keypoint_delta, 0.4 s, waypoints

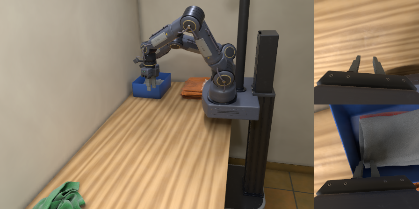R -68 722 1912, 0 100 0, 41 0 91, 20. L -61 557 1454, 0 100 0, 56 0 83, 37. Base. Camera 809, -2 41 91, 100 5 0

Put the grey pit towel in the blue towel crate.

R501477505499500500499500500 L500500500500500500500500500 B500500500
